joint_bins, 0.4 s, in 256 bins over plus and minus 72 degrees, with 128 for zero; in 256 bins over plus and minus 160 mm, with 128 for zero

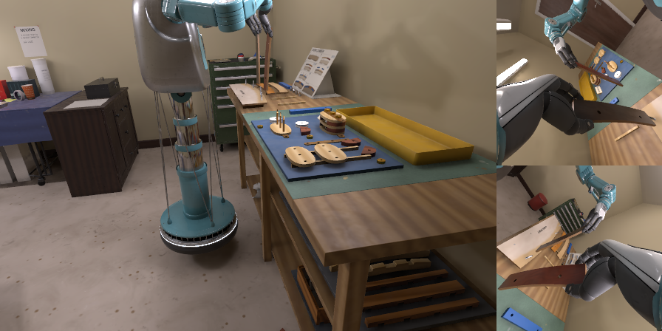R joints 72 58 -56 122 93 -56 -32, 431 -133 1244, 38 18 -91, 7 97 22, 38, tips 15 21 124, 22 80 125, 5 69 125. L joints 80 60 -66 120 99 -52 -33, 431 135 1245, 36 -19 -91, -7 97 -23, 38, tips 15 -18 124, 21 -78 126, 4 -65 123. Torso joints 459. Base. Camera 52 -1581 1266, 15 90 -41, 98 -19 -5

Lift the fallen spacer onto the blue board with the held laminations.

128 128 128 128 128 128 128 61 128 128 128 128 128 128 128 128 128 128 128 128 128 128 128 128 61 128 128 128 128 128 128 128 128 128 128 95 52 130
